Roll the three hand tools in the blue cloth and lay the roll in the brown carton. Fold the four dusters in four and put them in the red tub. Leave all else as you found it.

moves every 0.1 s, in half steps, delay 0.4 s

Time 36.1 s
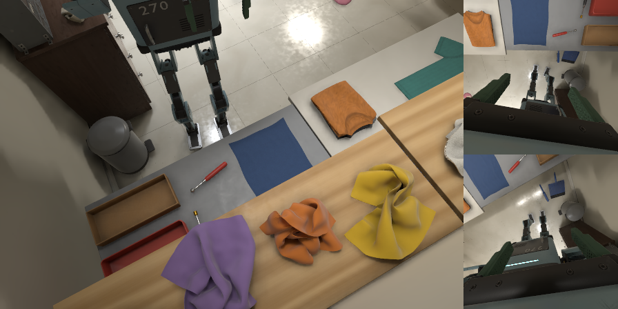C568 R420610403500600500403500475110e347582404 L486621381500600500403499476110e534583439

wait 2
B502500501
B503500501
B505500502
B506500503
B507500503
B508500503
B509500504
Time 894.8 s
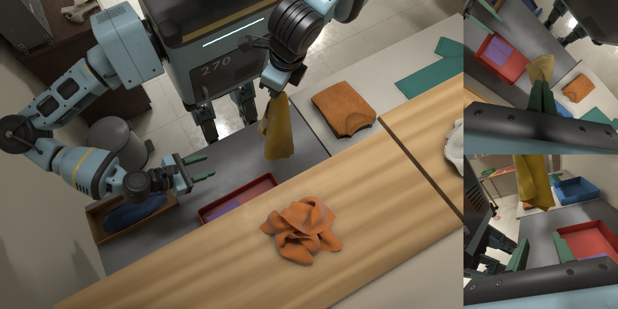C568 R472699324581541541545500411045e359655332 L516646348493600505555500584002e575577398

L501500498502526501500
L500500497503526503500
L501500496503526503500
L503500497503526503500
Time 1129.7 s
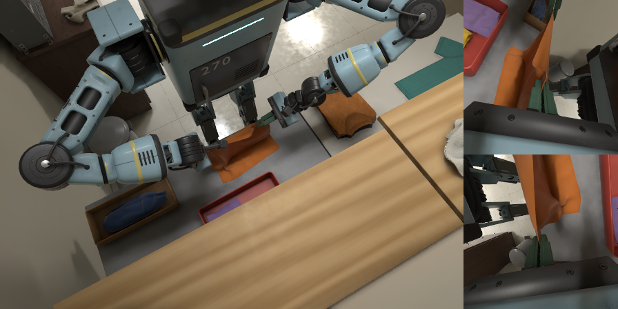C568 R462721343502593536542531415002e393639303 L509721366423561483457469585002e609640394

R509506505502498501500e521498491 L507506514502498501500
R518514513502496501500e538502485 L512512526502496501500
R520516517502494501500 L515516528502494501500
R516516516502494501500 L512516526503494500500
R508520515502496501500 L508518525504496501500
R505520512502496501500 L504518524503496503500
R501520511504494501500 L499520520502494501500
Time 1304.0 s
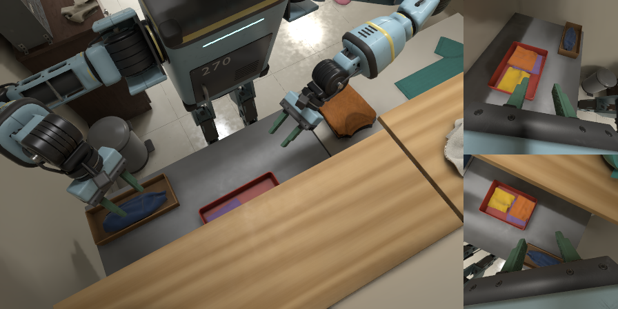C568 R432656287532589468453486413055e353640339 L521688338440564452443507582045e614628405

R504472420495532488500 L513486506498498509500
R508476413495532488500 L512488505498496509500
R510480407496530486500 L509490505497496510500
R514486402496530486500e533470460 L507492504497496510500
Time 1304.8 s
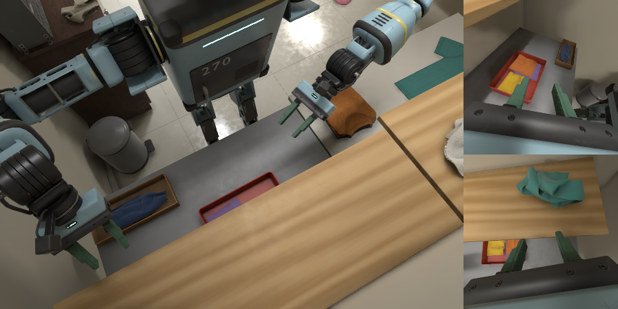C568 R432643256530581450417497445055e360632329 L528682341434552446438502578045e618628419

R499496502498500499500
R504500498500502500494
R523504482506504502500
R543504468513506506494
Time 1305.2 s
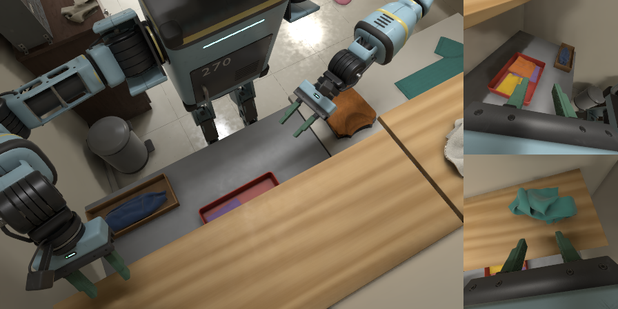C568 R434643245528579445411500455055e365628324 L528681341432550446437500578045e619629420

R551504462515510507494
R552504463515510507500
R551504464513510506494
R549504463513510506500
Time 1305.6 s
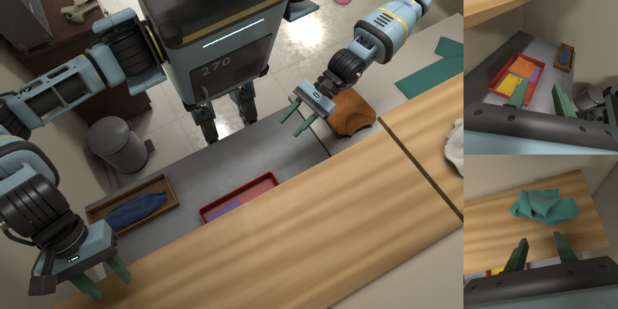C568 R437642243526581447410500456048e367627322 L528681341432550446437500578045e619629421

R548510465513510506497
R550514466513508506500e581480469
R550520466513508503500e579486475
R548524467513508503500
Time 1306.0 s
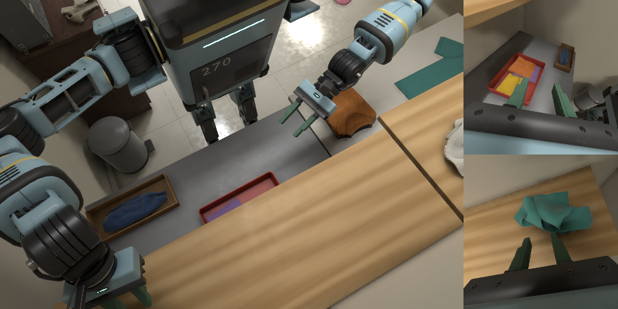C568 R448643235518588455407500464037e383619312 L528681341432550446437500578045e619629421

R545532468512508505500
R544528469512508505500
R528518482
R511506493
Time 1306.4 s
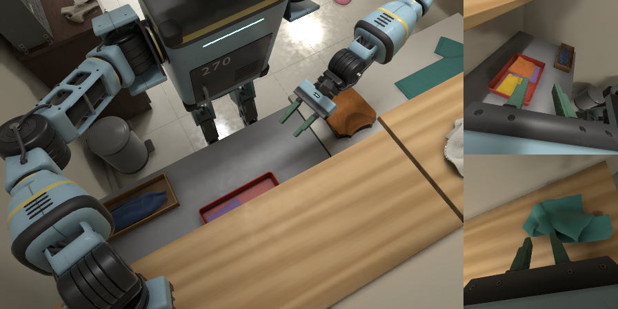C568 R459647227512593464405501470034e401615304 L528681341432550446437500578045e619628421

hold
hold
hold
hold
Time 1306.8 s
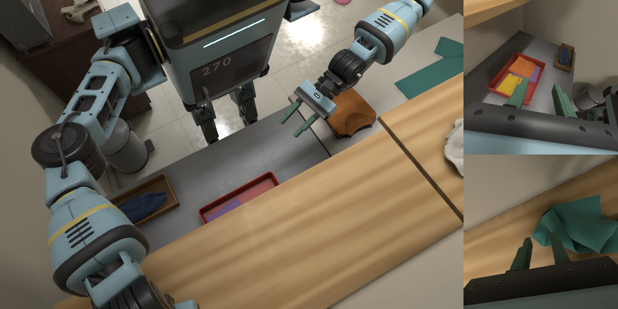C568 R467652222508595471404500474034e418617300 L528681341432550446437500578045e619629421

hold
R500500500
hold
hold
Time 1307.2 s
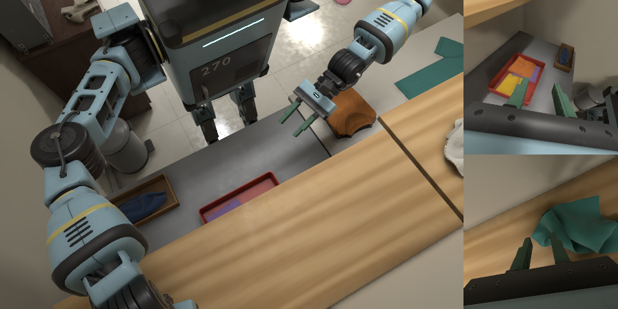C568 R467652222508595470404500474034e418617300 L528681341432550446437500578045e619629421

R501516496502500501497
R501530493504498501500
R502534491504496501500
R502528491504494501500
R501518496
R501506498
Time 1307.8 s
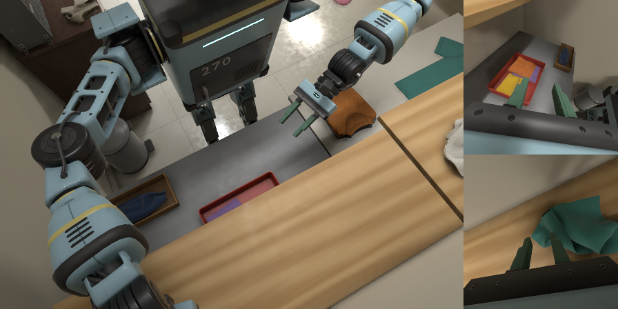C568 R467652222508595470403500474034e419617300 L528681341432550446437500578045e619628421

hold
hold
hold
hold
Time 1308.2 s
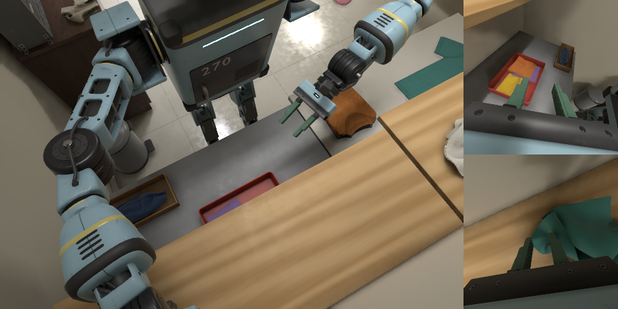C568 R467660220508596474404500471031e421620299 L528681341432550446437500578045e619629421

hold
R499500502
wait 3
R498502499
R500506497
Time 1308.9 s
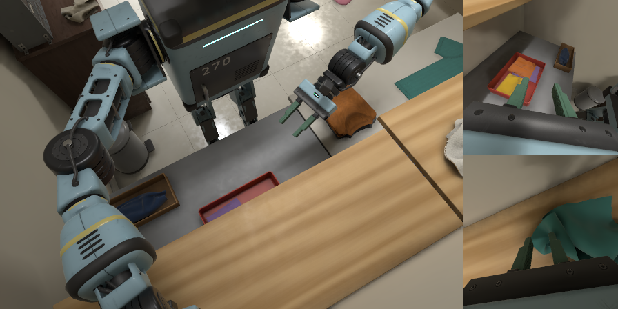C568 R467660220508596474404500471031e421620299 L528681341432550446437500578045e619629421

R500510497
R500512497
R500512497
R500512497
R500510497
R500510497
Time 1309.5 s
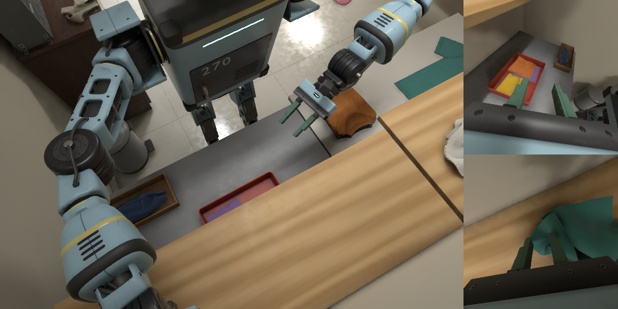C568 R467661220508596474404500471031e421621299 L528681341432550446437500578045e619629421

R500512497
R500512497
R500508497
R500500500
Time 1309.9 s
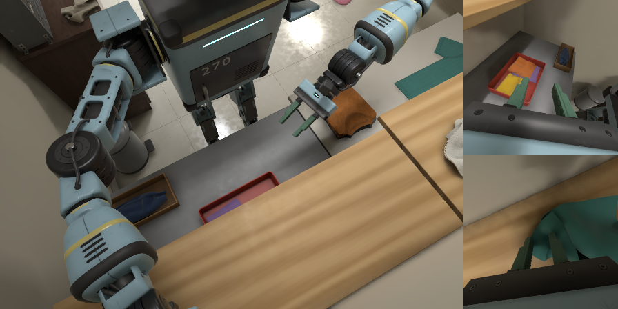C568 R467663219508596474404500471031e421622298 L528681341432550446437500578045e619629421

hold
hold
hold
hold
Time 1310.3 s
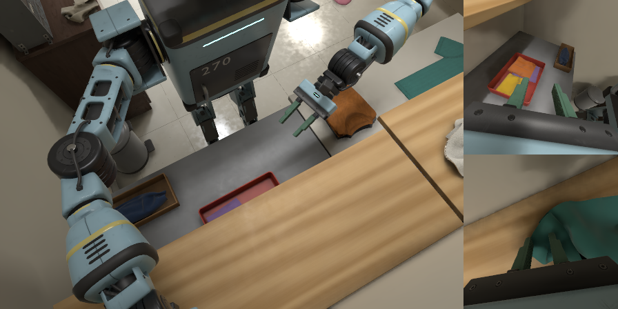C568 R467665219508596474404500471030e422623298 L528681341432550446437500578045e619628421

hold
R500502500500500500494
R500504500
R501506498500500500494
R501506498
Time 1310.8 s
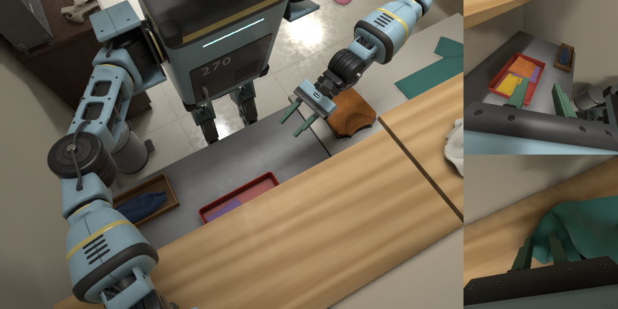C568 R467665219508596474404500471031e422623298 L528681341432550446437500578045e619629421

hold
hold
R501508498
hold
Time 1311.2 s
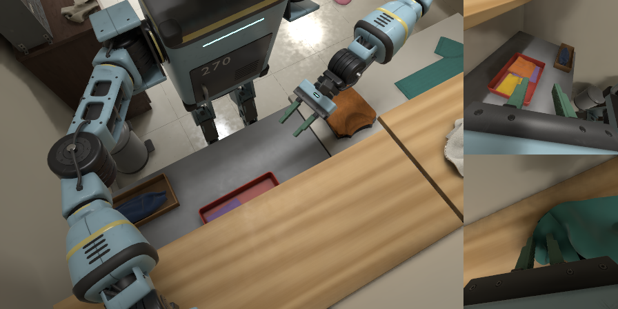C568 R467665219508596473404500471022e422623298 L528681341432550446437500578045e619628421

R501506498
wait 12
R501508498
hold
hold
R501506498
hold
R501508498
hold
R501506498
hold
hold
R501508498
hold
R501506498
hold
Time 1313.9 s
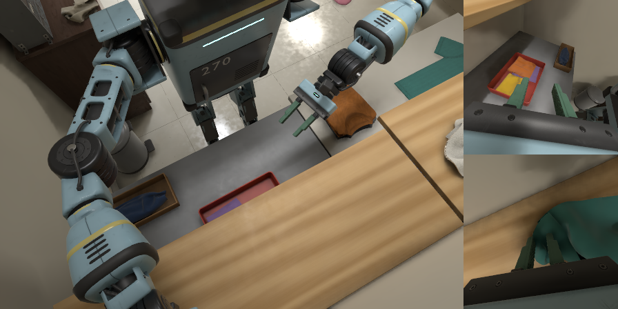C568 R467665219508596473404500471022e422623298 L528681341432550446437500578045e619629421

R501508498
hold
hold
R501506498
hold
R501508498
hold
hold
R501506498
hold
R501508498
hold
hold
R501506498
hold
R501508498
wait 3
R501506498500500500494
hold
R501508498500500500494
hold
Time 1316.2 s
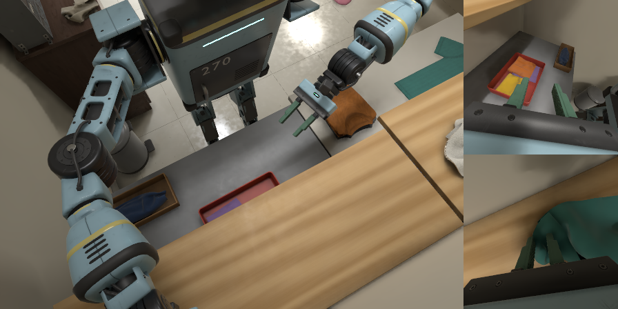C568 R467665219508596473404500471022e422623298 L528681341432550446437500578045e619629421

hold
hold
hold
hold
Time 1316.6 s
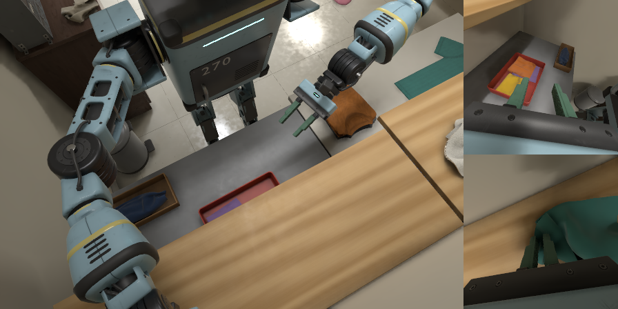C568 R467665219508596473404500471011e421623298 L528681341432550446437500578045e619629421

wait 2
R500508500503500500497
R500506500503500500504
R501508498500500500504
R501508498500500500504
R500506500500500500504
R501508498500500500504
hold
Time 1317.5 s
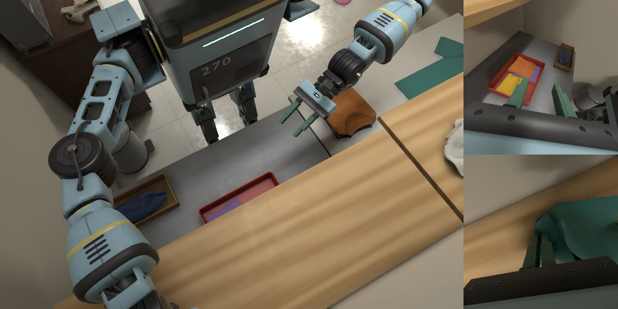C568 R467665219508596474404500471005e422623298 L528681341432550446437500578045e619629421

hold
hold
hold
R499488504
R499472510503500500500
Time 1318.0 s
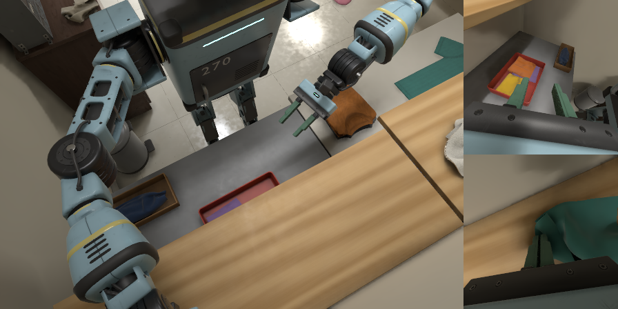C568 R467665219508596473404500471002e421623298 L528681341432550446437500578045e619629421

R500462513
R501462514
R500462513498498499500
R498464514496496499500
R498464514494494498500
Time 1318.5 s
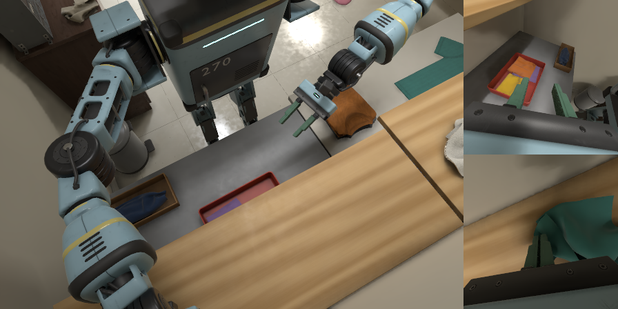C568 R467661220508596474404500471002e421622298 L528681341432550446437500578045e619629421

R498464514494494498500
R500464516494494498500
R501464517493494496500
R500464518493494496500e474480509
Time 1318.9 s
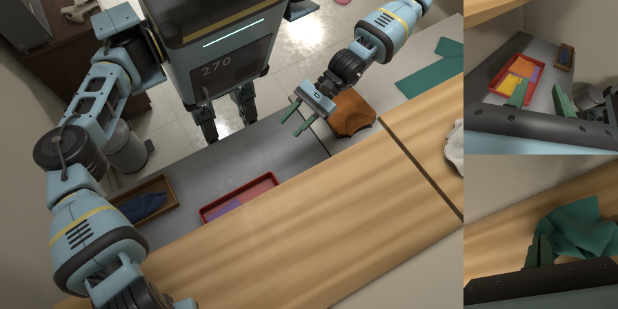C568 R467652223509595472405500469002e418619300 L528681341432550446437500578045e619629421

R497464519494496498500
R497466519494496498500
R499470517494494498500
R499480510
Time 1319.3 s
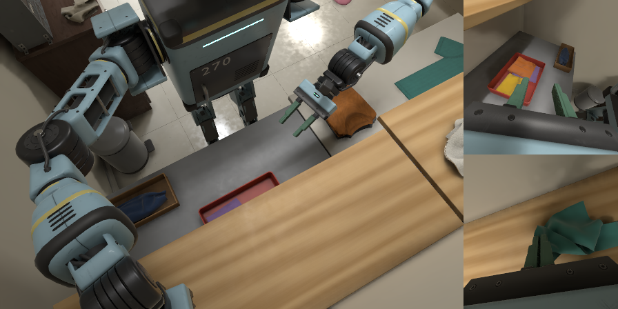C568 R467644227513594467407500464002e412616301 L528681341432550446437500578045e619629421

hold
hold
hold
hold
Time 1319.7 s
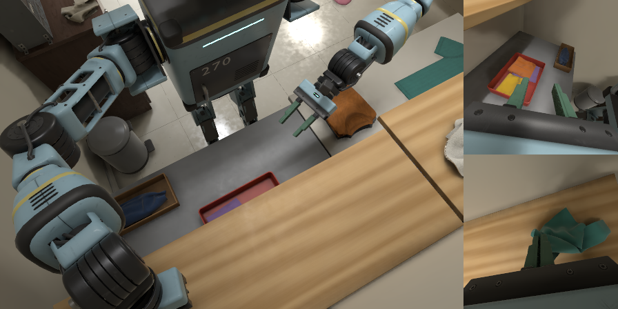C568 R466637230515592464408500461002e407612303 L528681341432550446437500578045e619629421

hold
hold
hold
R501478514498492496500
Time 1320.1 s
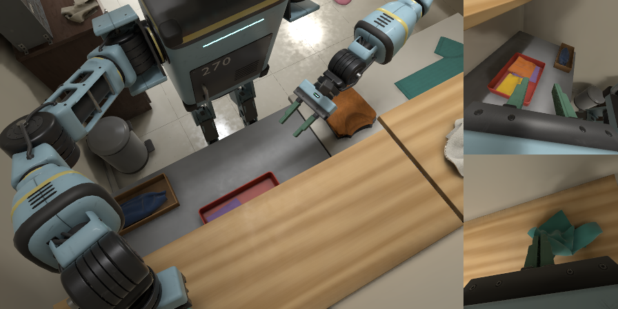C568 R466637231516592464408500461002e407612304 L528681341432550446437500578045e619629421

R501456527495482493500 L502498501
R499446533494478492500
R502452535496478492500 L502498501499500502500
R504454535496480492500 L503498500
R506454534495480493500 L504498501e504508508
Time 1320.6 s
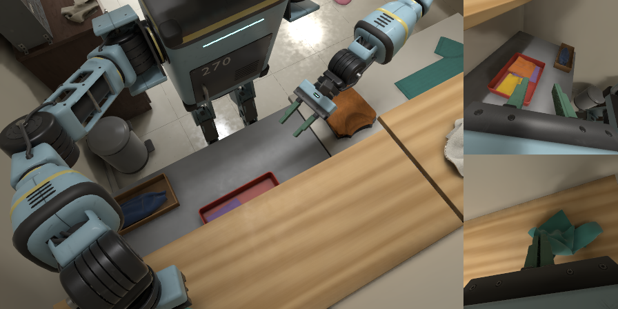C568 R466636231516592464408500460002e406612304 L528681341432550446437500578045e619629421

R506458536495478493500e480488512 L503498503e504514508
R506460539495478493500 L502498501e504512508
R506464539495480496500 L502496501499500502500e502506507
R508468540496480499500 L502496501
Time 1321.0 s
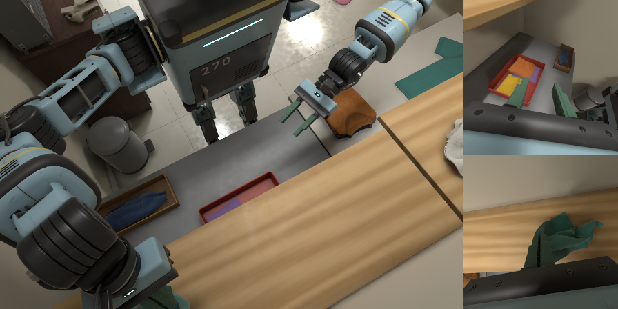C568 R467624239529588463417504445002e400610306 L528680341432549445437500578045e619628421

R511474540495480503500 L502498501499500502500
R511466543492480506500 L503494500e502510510
R513468547492480509500 L502496501497500503500e502516510
R514470548494480510500 L502496501e504512508
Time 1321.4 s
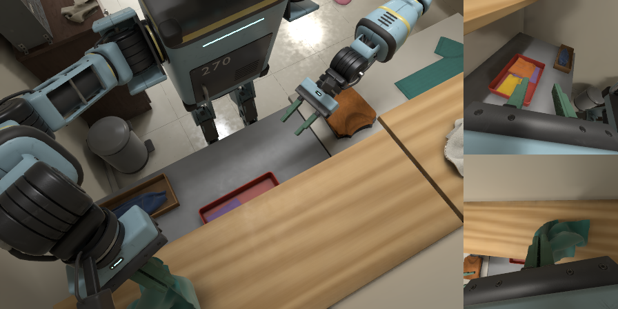C568 R468615247538586465426505433002e396608309 L529680342432549445437500578045e619630423

R517474548493480512500 L502496501497500503500
R519474549491480511500 L503494500
R519474552492480509500 L503494500499500502500
R520480551492480509500 L502494501499500502500
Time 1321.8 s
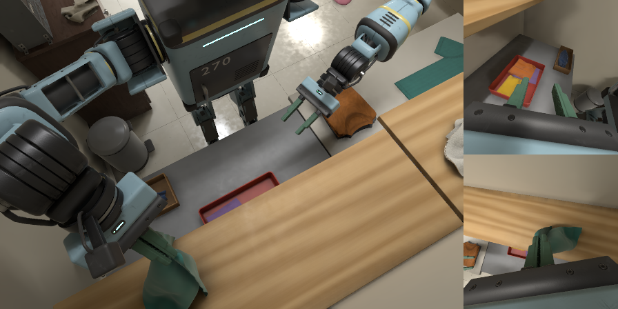C568 R470608258540585466438498421002e395605311 L529679342431547445437500578045e620632425

R520484551492480509500 L502494501497500503500
R520486551492480509500 L502494501497500503500
R520490551494480510500 L500494500497500503500
R519496552494480510500e508484506 L500492500497500503500
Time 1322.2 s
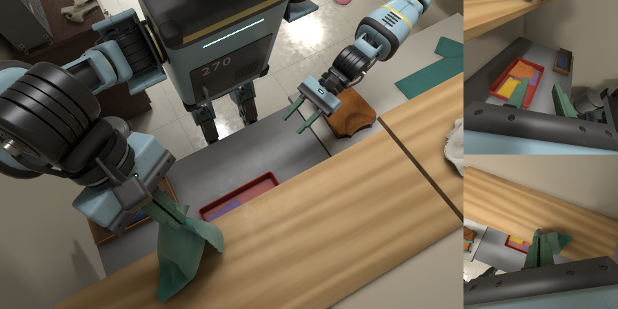C568 R474602269538586467451488413002e397602312 L530678342430545444437500578045e620633426

R520500554497480510500e506484508 L500492500497500503500
R520502554498478512500 L500490500496500505500
R522506555500478513500 L500492500498500506500
R523504556500478513500 L501490498496500505500
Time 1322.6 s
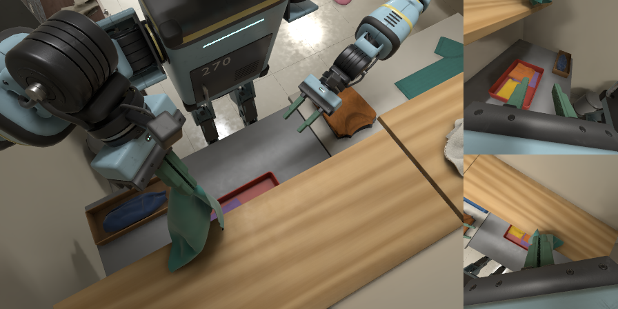C568 R478599280537587468466480408002e399599313 L530676342429542443437500578045e621633427

R523506556499476510500 L502488501496500505500
R522508558499476510500 L500488503496500505500
R521510556500478513500 L500486500496500505500
R522510552500478513500 L498486499496500505500
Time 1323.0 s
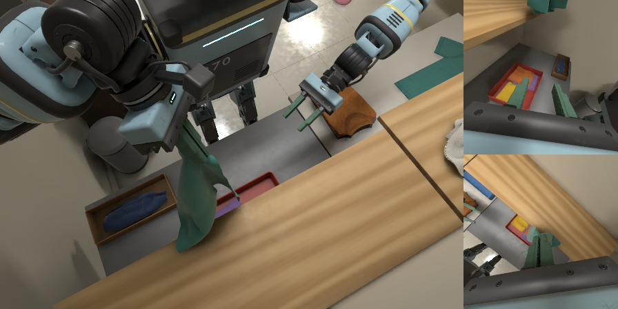C568 R482599290534589471481476405002e401596314 L530675342428539442437500578045e621635429

R521512546498478512500e523486504 L500486500496500505500
R518514544500478513500e520488504 L500484500496500505500
R514518543500478513500e520492501 L498482499495500506500
R513526537500478513500 L497482497495500506500
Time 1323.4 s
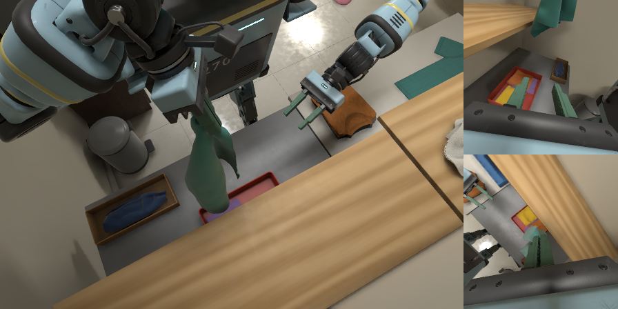C568 R487601305530592476503474403002e406593314 L530671342427535441437500578045e621637431

R511536533501478514500 L495478496495500506500
R510548532501478514500 L493478496494500508500
R510554529503478513500 L491476495494500508500
R508552525503482513500 L491476495494500508500
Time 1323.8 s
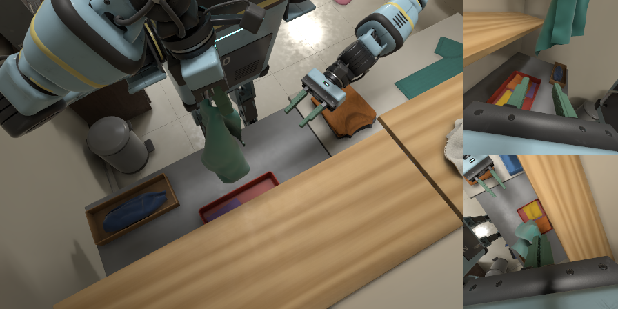C568 R491605315525595480521475406002e411591314 L530668342426530440437500578045e621639433

R504532517501488508500 L494484498
R502512507
hold
hold
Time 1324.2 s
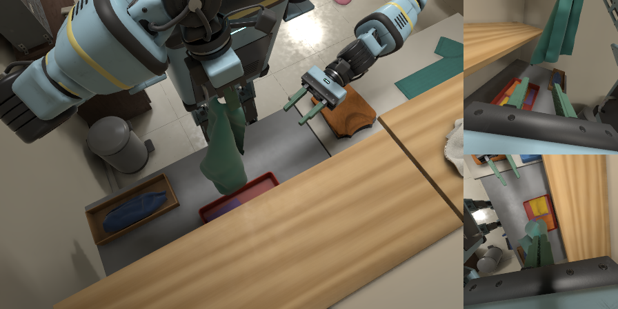C568 R494614322518597484539478411002e415593312 L529663341424523439437500578045e621641432

hold
hold
hold
hold
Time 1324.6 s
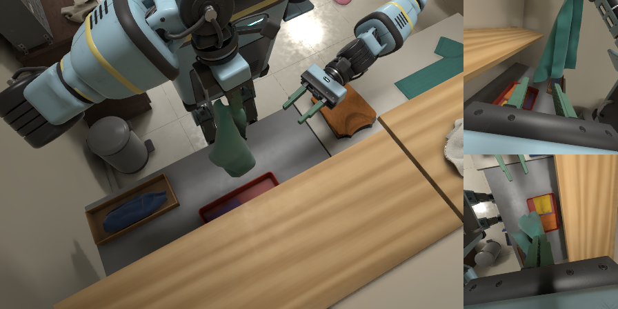C568 R494619324516598486545480413002e417594311 L528661341424521439437500578045e621642432

hold
hold
hold
hold
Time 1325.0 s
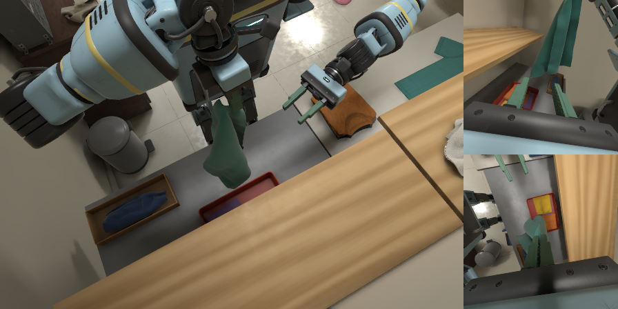C568 R494619324516598486545480413002e417594311 L528661341424521439437500578045e621642432

hold
hold
hold
hold
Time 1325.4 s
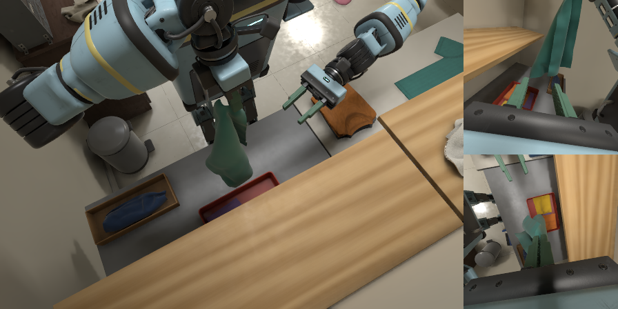C568 R494619324516598486545480413002e417594311 L528661341424521439437500578045e621642432

hold
hold
hold
hold
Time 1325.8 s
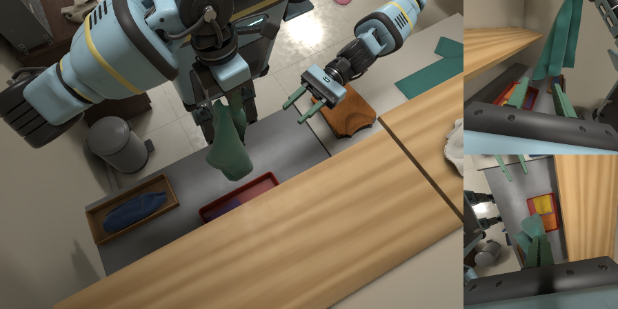C568 R494619324516598486545480413002e417594311 L528661341424521439437500578045e621642432

hold
hold
hold
hold
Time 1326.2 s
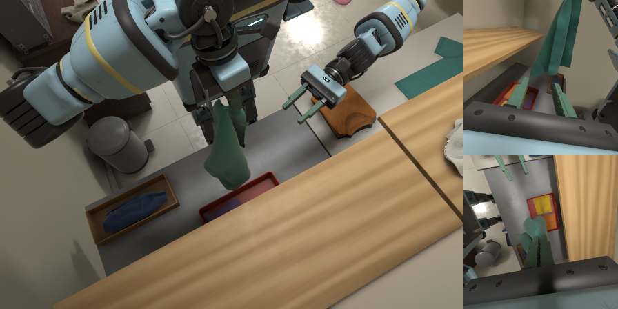C568 R494619324516598486545480413002e417594311 L528661341424521439437500578045e621642432

hold
hold
hold
hold
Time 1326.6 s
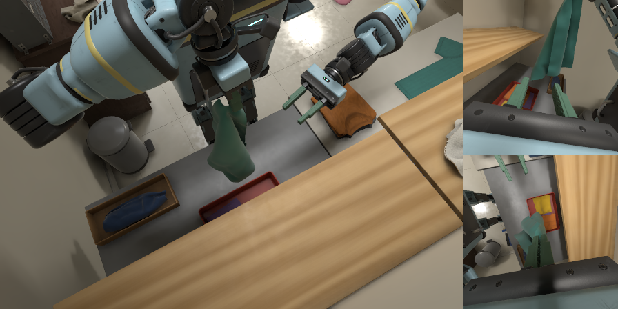C568 R494619324516598486545480413002e417594311 L528661341424521439437500578045e621642432

hold
hold
hold
hold
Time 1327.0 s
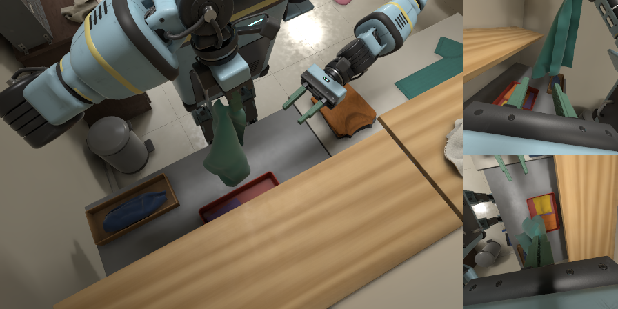C568 R494619324516598486545480413002e417594311 L528661341424521439437500578045e621642432

hold
hold
hold
hold
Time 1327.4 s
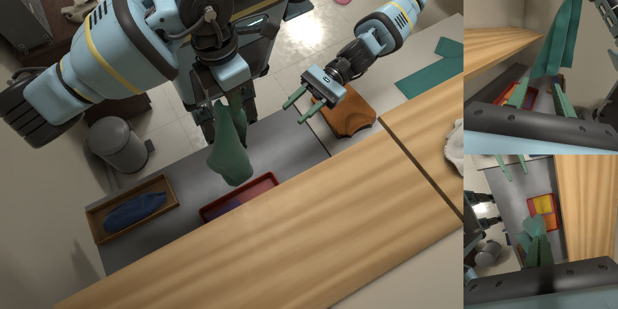C568 R494619324516598486545480413002e417594311 L528661341424521439437500578045e621642432

hold
hold
hold
hold
